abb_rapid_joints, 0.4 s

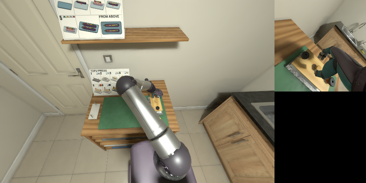R joints -34 70 -43 88 7 31 86, 590 -67 146, -1 1 -100, 22 -98 -1, 44, tips 14 17 124, 24 76 126, 7 76 125, -10 40 66, -22 39 59. Torso joints 913. Base. Camera 20 152 934, 63 -3 -77, -5 -100 0
MoveAbsJ [-33.6,69.8,-43.2,87.8,6.9,31.0,86.1], vmax, fine, tool0;
g_MoveTo 43.8;
Set_thumb [14.4,17.4,124.4];
Set_index [24.0,75.9,125.8];
Set_middle [6.8,76.5,125.5];
Set_ring [-9.9,40.2,65.6];
Set_little [-21.6,39.2,59.1];
Set_torso [913.3];
Set_base [0.0,0.0,0.0];

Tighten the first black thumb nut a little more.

MoveAbsJ [-12.3,60.3,-22.4,93.8,-17.5,-5.1,48.8], vmax, fine, tool0;
g_MoveTo 44.1;
Set_thumb [13.8,17.5,123.9];
Set_middle [6.8,76.4,125.5];
Set_ring [-9.9,40.2,65.7];
Set_little [-21.4,39.2,59.1];
